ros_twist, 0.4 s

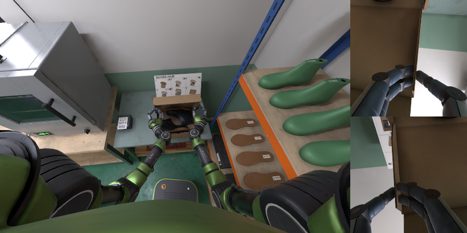R 644 -109 1069, 97 24 -8, -24 97 0, 0, tips 0 -28 144, 12 -13 140, -12 -13 139. L 597 173 1072, 99 7 -8, -7 100 0, 0, tips 0 19 143, 12 4 144, -12 5 142. Base. Camera 100 5 1817, 52 4 -85, 7 -100 0

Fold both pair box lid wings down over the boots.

right_twist: {linear: {x: -0.066, y: -0.012, z: -0.090}, angular: {x: 0.00, y: 0.00, z: 0.00}}
right_gripper: {position: 0.000}
right_thumb: {thumb_x: 0.000, thumb_y: 0.000, thumb_z: 0.000}
right_index: {index_x: 0.000, index_y: -0.002, index_z: -0.002}
right_middle: {middle_x: 0.000, middle_y: 0.000, middle_z: 0.000}
left_twist: {linear: {x: -0.066, y: -0.013, z: -0.086}, angular: {x: 0.00, y: 0.00, z: 0.00}}
left_gripper: {position: 0.000}
left_thumb: {thumb_x: 0.000, thumb_y: 0.000, thumb_z: 0.000}
left_index: {index_x: 0.000, index_y: 0.003, index_z: -0.002}
left_middle: {middle_x: 0.000, middle_y: 0.000, middle_z: 0.000}
cmd_vel: {linear: {x: 0.000, y: 0.000}, angular: {z: 0.000}}
